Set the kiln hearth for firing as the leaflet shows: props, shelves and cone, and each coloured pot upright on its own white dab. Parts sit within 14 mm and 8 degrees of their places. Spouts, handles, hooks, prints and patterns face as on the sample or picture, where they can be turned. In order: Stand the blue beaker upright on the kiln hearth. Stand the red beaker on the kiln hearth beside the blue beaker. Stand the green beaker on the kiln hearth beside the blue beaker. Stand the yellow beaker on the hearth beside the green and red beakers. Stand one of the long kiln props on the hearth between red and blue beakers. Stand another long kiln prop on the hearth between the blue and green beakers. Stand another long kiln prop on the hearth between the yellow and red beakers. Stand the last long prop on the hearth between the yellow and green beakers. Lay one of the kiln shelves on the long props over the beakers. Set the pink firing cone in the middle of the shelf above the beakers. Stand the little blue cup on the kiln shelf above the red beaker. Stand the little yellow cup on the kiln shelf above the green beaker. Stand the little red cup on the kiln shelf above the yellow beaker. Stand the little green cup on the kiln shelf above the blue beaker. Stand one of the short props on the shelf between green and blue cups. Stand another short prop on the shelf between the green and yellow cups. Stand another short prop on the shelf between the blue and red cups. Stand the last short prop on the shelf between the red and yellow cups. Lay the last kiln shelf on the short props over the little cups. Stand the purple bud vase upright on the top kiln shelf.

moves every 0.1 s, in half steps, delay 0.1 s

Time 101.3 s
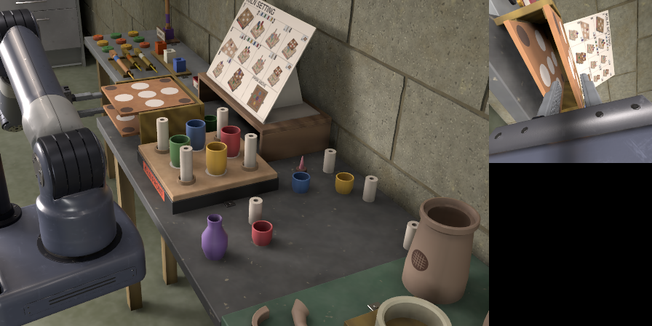C529 R406659622589500545500400500034e381590554

hold
R518500506
R535500515
R550498523
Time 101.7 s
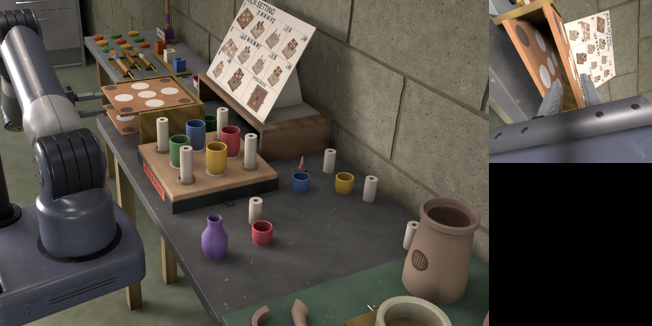C529 R409659623589500545500400500034e382590554

R554498525
R545500520
R529500513
R512498505
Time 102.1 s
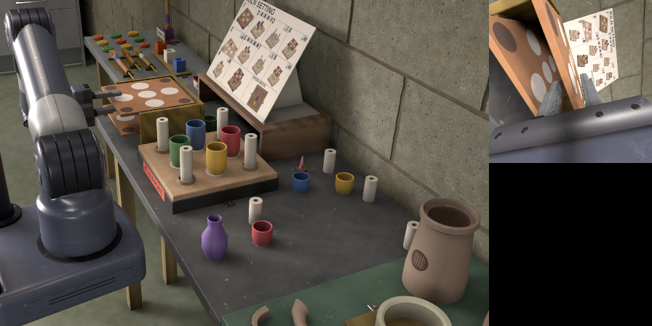C529 R419659628589500545500400500034e388590558

hold
R502498499
R502498499500500500466
hold
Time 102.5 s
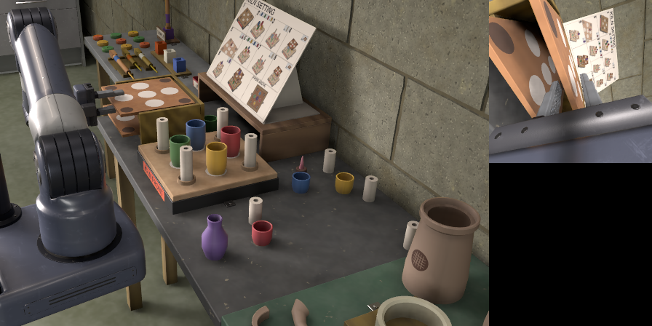C529 R420659628589500545500400500033e389590558

hold
hold
hold
hold
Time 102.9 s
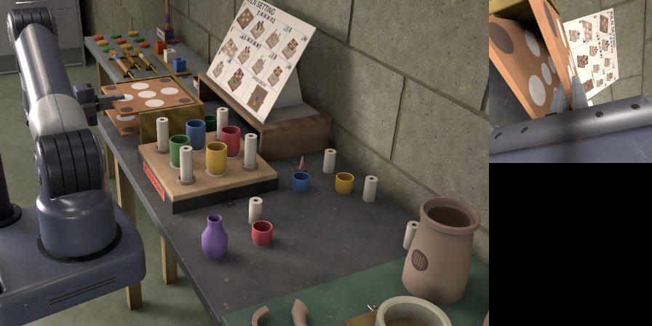C529 R420659628589500545500400500008e389590558

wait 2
R500486497
R502470496
R510448487
R521436472
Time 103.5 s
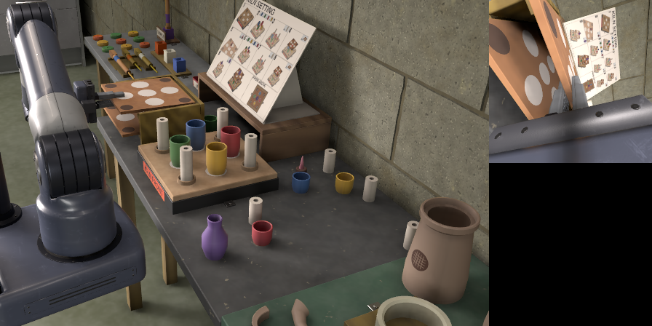C529 R420656628589504545503400502008e390587557

R536438450505500491500
R550446428
R559460418504502492500
R561468416
